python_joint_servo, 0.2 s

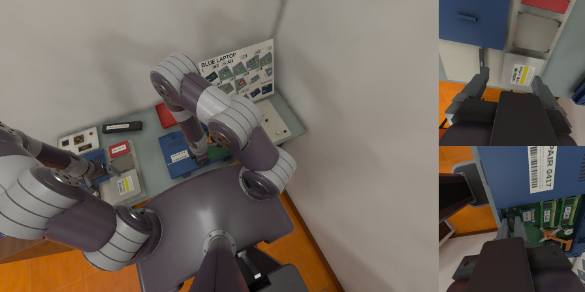R joints -29 48 21 122 0 -11 -61, 289 -60 69, 0 0 -100, 100 0 0, 15. L joints 30 39 30 100 1 12 -31, 361 363 101, 0 -1 -100, 0 -100 1, 94. Torso joints 814. Base. Camera -3 -22 863, 37 -16 -91, -40 -92 0
right.servo_j([-0.513, 0.837, 0.362, 2.129, 0.003, -0.183, -1.063])
right.gripper.move(0.015)
left.servo_j([0.527, 0.674, 0.521, 1.745, 0.023, 0.206, -0.549])
left.gripper.move(0.094)
torso.move(0.814)
base.move(0.000, 0.000, 0.000)

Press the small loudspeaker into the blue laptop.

right.servo_j([-0.509, 0.883, 0.373, 2.091, 0.002, -0.205, -1.066])
right.gripper.move(0.008)
